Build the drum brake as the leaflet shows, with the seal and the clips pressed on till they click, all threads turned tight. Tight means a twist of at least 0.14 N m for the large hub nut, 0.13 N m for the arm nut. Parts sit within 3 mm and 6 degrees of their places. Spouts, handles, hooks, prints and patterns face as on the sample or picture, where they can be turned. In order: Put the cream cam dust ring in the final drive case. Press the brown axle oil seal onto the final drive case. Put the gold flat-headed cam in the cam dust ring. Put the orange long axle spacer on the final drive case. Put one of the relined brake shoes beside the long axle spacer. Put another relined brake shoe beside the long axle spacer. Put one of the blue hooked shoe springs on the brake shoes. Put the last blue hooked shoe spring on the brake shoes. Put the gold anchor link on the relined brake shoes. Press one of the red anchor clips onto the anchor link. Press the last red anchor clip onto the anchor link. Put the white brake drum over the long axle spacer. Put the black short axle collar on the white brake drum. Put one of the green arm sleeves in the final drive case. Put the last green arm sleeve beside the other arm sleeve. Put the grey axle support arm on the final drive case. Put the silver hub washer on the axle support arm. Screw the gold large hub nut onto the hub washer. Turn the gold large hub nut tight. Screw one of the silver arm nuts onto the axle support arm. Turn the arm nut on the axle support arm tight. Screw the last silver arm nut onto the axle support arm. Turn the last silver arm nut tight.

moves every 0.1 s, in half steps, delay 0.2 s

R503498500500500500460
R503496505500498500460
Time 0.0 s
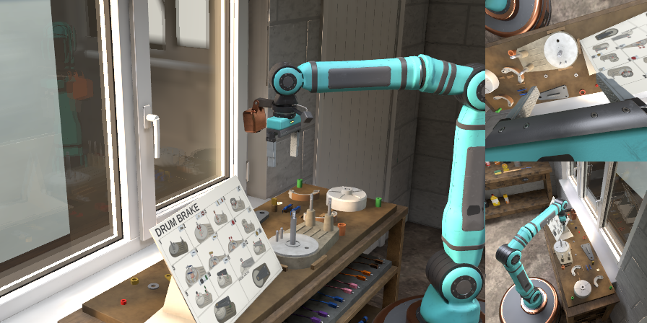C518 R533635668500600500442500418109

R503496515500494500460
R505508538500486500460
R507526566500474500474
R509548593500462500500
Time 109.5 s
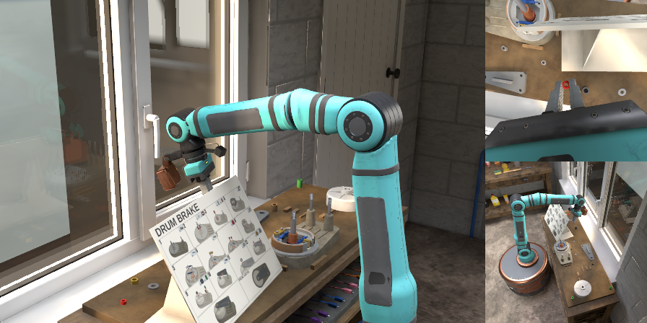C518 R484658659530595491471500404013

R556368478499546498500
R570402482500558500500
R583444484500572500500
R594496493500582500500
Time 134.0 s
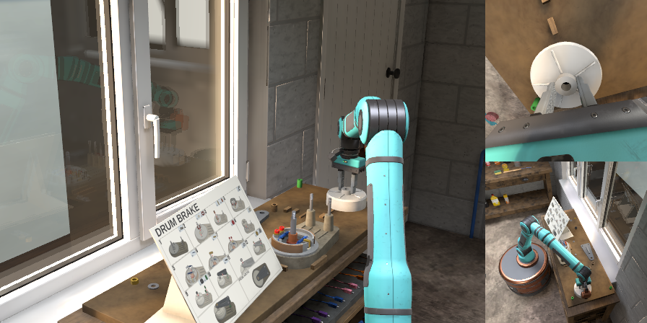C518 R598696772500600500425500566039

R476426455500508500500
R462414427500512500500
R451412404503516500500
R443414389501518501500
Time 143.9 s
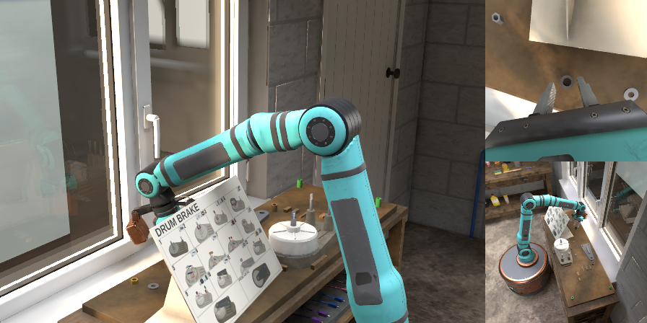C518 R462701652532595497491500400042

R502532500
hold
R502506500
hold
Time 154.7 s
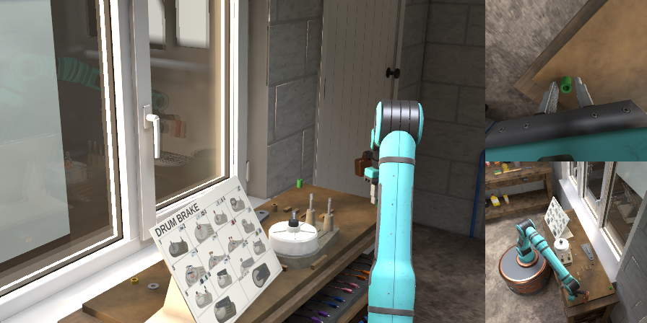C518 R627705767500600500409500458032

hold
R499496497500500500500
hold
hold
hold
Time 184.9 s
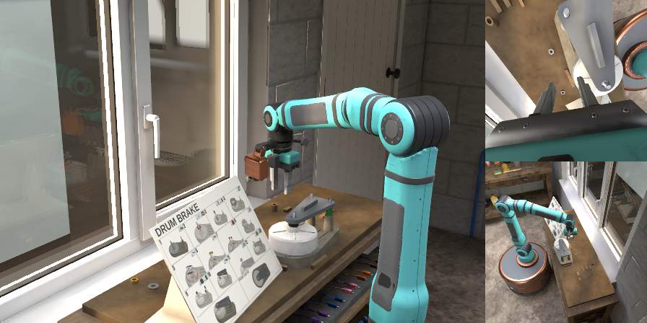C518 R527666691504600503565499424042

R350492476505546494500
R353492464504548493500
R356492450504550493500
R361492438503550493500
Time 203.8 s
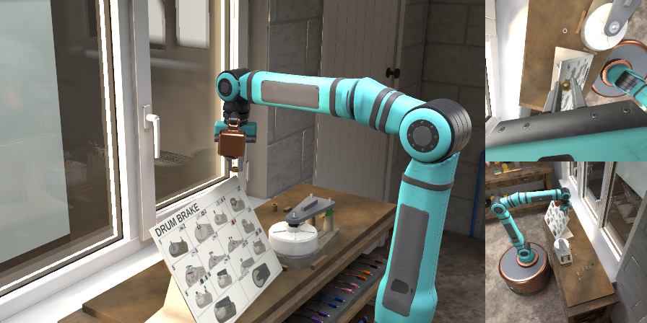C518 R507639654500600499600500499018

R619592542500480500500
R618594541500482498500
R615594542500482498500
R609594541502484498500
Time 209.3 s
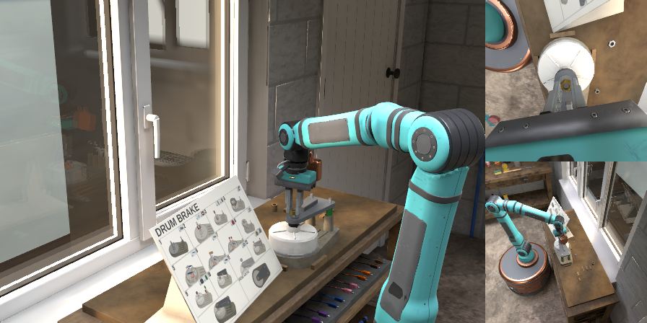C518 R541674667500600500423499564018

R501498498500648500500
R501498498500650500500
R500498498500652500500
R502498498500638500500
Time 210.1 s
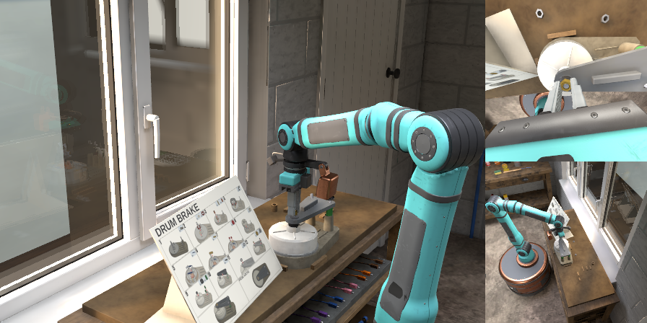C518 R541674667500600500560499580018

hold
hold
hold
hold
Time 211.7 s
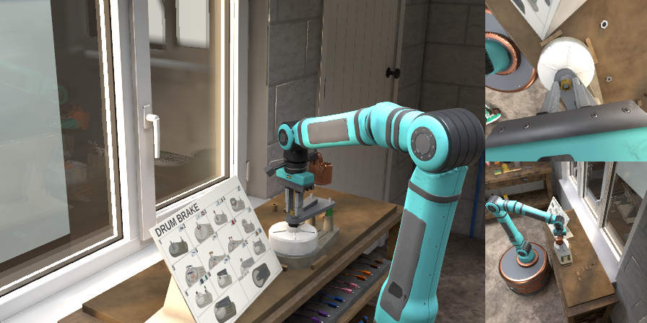C518 R541674667500600500416500554025

R502498499500348500500
R501498498500348500500
R502498498500348500500
R502498498500348500500
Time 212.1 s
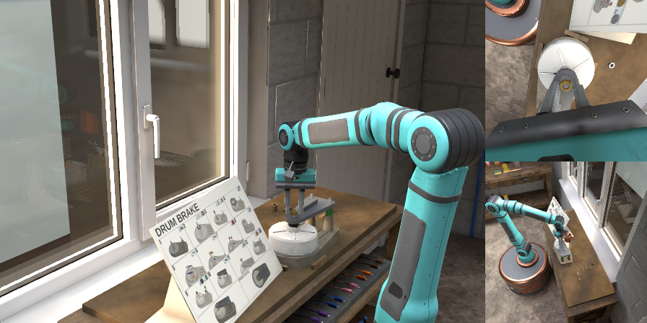C518 R541674667500600500401500484025

R501498498500348500500
R501498498500348500500
R501498499500348500500
R502498499500348500500
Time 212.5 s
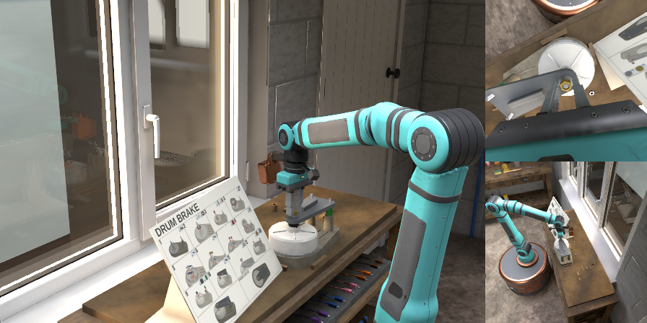C518 R541674667500600500446500416025

R500498500500348500500
R500498500500348500500
R500498498500348500500
R501498498498348499500
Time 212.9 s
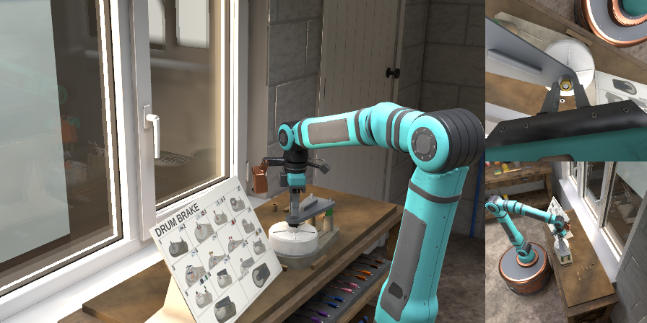C518 R541674667500600500526500403025

R501498498498352499500
R501498498500376500500
R502498499500406500475
R502498499500442500500
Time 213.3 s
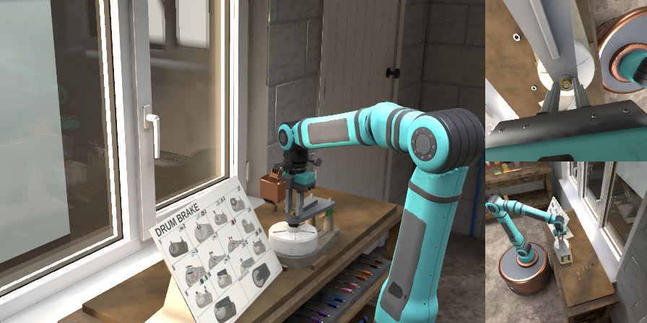C518 R541674667500600500587500451025

hold
hold
R500498500500500500500
R500498500500526500500
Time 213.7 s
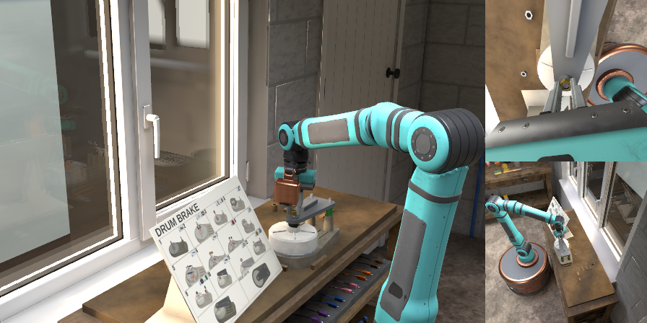C518 R541674667500600500597500475018

R500498500500556500500
R502498499500594500500
R502498499500622500500
R502498499500640500500
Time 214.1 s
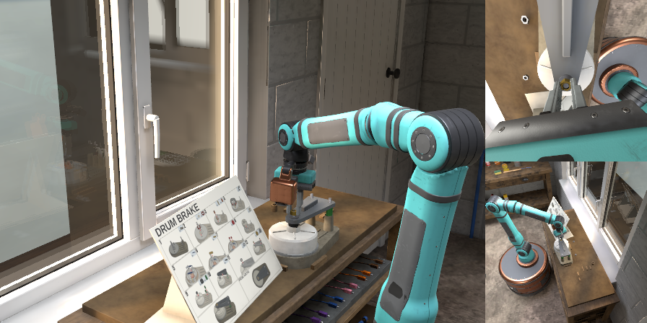C518 R541674667500600500588500453018

R502498499501648502500
R501498498502652501500
R501498498502652501500
R501498498500652500500
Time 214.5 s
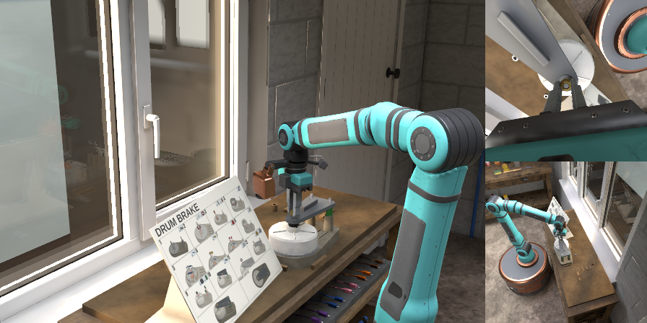C518 R541674667500600500529500404018

R502498498500652500500
R502498498500652500500
R501498497502652499500
R501498497502652499500
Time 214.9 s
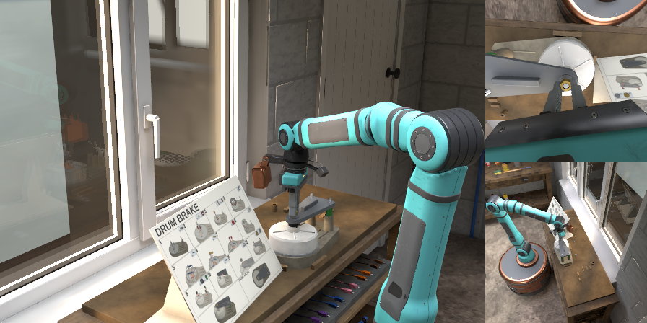C518 R541674667500600500448500415018

R501498499500652500500
R501498498500652500500
R501498498500652500500
R500498498500652500500
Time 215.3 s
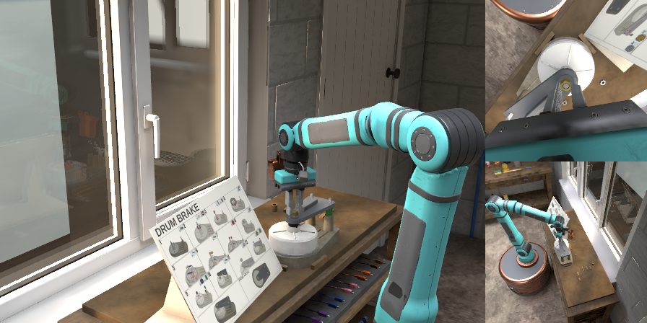C518 R541675667500600500402500481018

R500498498500652500500
R500498498500652500500
R501498497500652500500
R500498497500652500500
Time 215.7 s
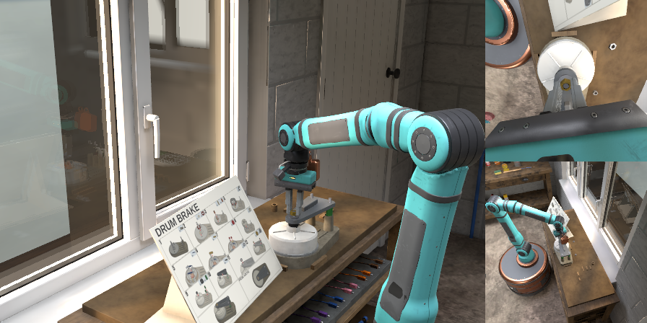C518 R541675667500600500420500560018

R500498497500652500500
R499498497499652502500
R501498498499652502500
R500498498500650502500
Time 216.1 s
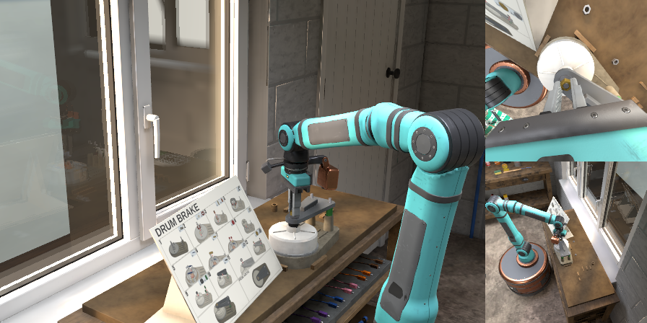C518 R542675667500600501491499600018

R500498498500628500500
R499498498500598500500
R499498498498562501500
hold
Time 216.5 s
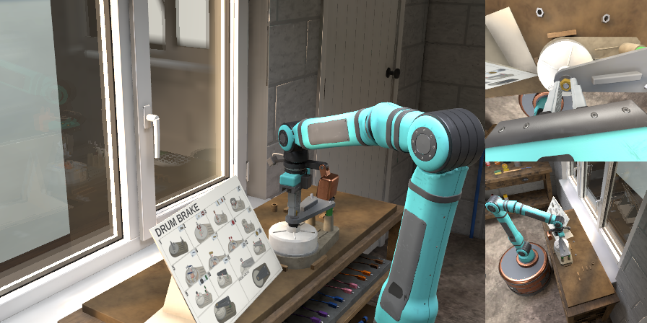C518 R542675667501600500559499580018

hold
hold
hold
hold
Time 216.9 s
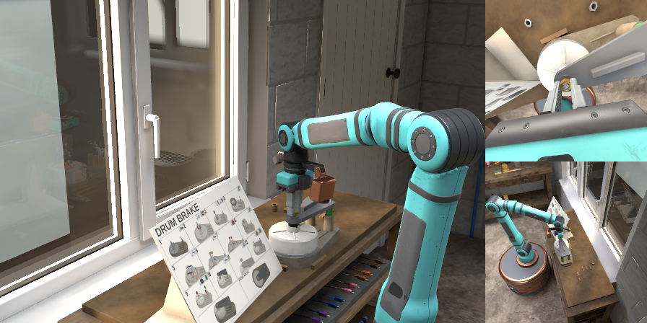C518 R542675667500600500570500571018

R499498499501470501510
R499498499500438500507
R500498497500400500500
R502498499500374500500
R502496499500358500500
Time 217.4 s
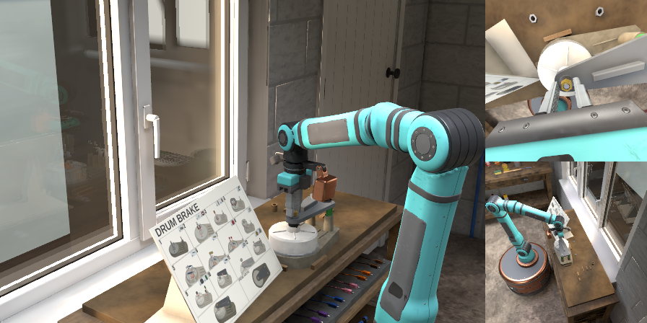C518 R541675667500600500550500587028

R502496499500352500500
R502498498500350500500
R502498498500348500500
R501498498500348500500
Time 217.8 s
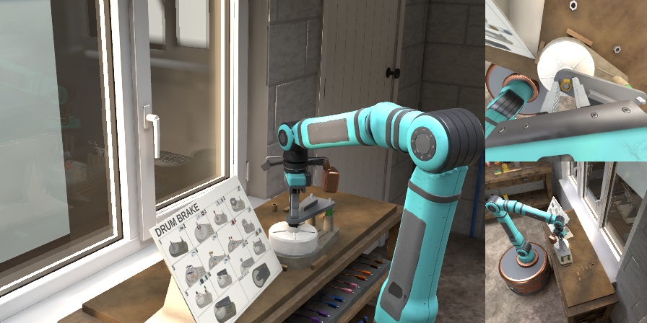C518 R541675667500600500474500596025

R501498498500348500500
R501498498500348500500
R502498499501348502500
R502498499501348502500
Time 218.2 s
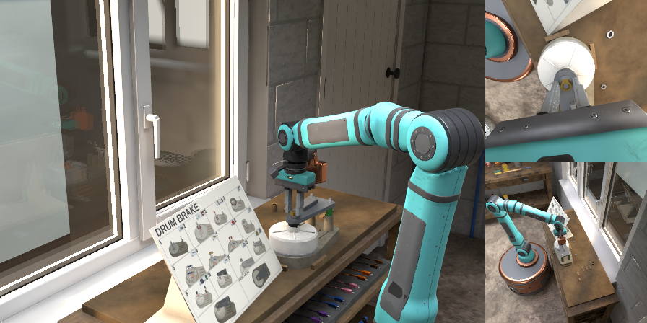C518 R541675667501600500411501545025

R501498498501348502500
R502498498500348500500
R500498498500348500500
R501498498500348500500
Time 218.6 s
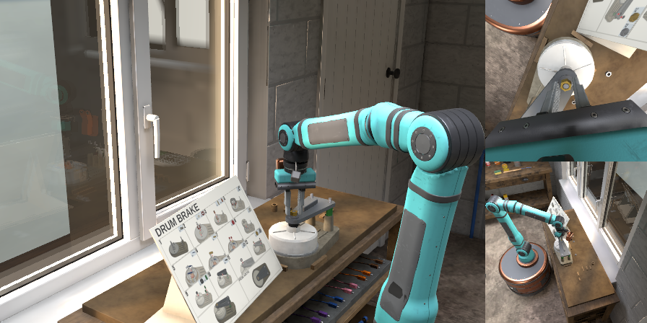C518 R541675667500600500407500464025

R501498498500348500500
R501498499500348500500
R502498499500348500500
R502498499500348500500
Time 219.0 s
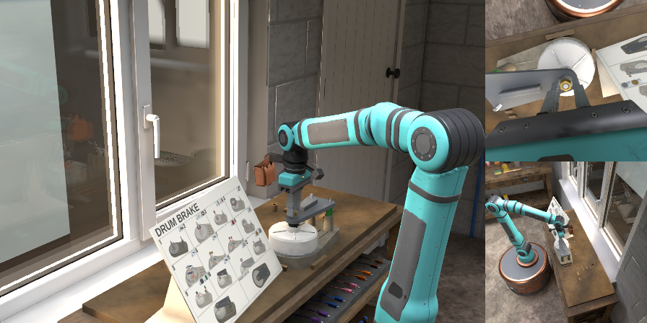C518 R541675667500600500464500407025

R502498500500348500500
R500498498500348500500
R501498498498348499500
R501498498498352499500
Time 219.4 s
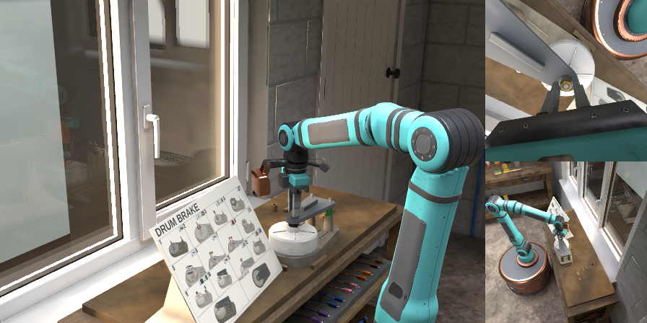C518 R541675667500600501545501411025

R501498498500376500500
R502498499500406500475
R502498499500442500500
hold
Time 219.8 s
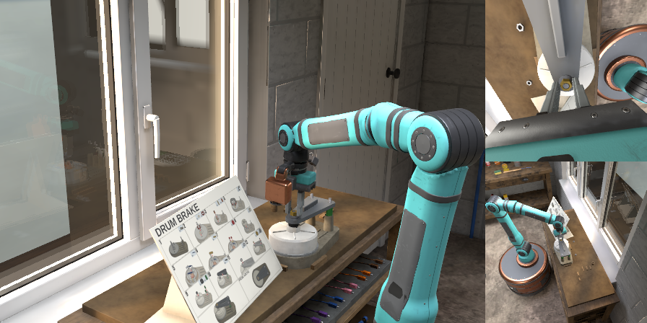C518 R541675667500600500593500462020

hold
R500498500500500500500
R500498500500526500500
R500498500500556500500
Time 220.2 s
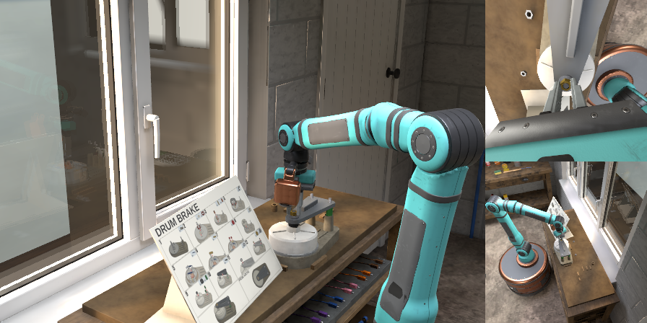C518 R541675667500600500597500474018

R502498499500594500500
R502498499500622500500
R502498499500640500500
R502498499500648500500
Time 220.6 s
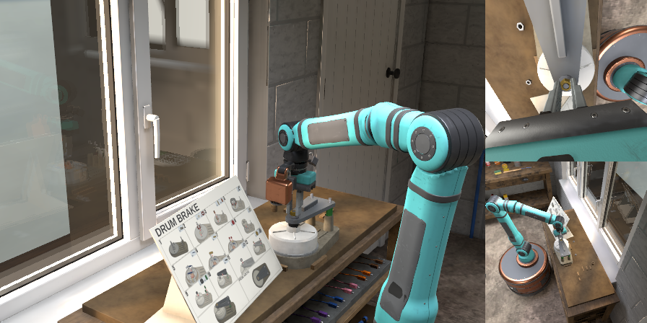C518 R541675667500600500578500438018

R501498498500650500500
R501498498500652500500
R501498498502652501500
R502498498502652500500
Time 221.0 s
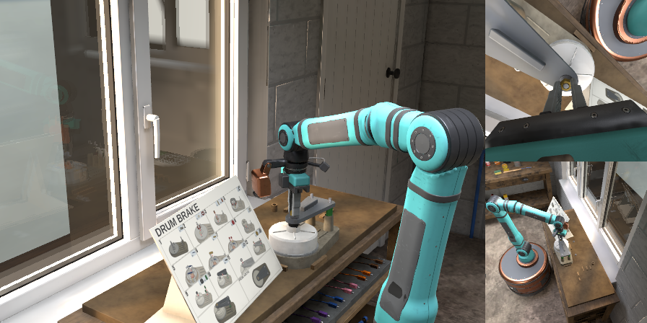C518 R541675667500600500508500400018

R502498498500652500500
R501498497500652500500
R501498497500652500500
R501498499500652500500
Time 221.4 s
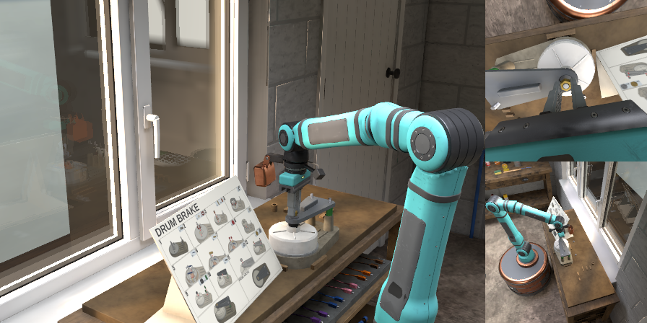C518 R541675667500600500432500427018

R501498498500652500500
R501498498500652500500
R500498498500652500500
R500498498500652500500
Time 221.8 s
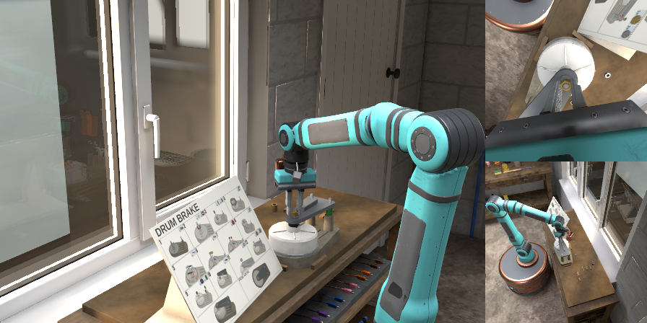C518 R541675667500600500401500512018

R500498498500652500500
R501498497500652500500
R500498497500652500500
R500498497500652500500
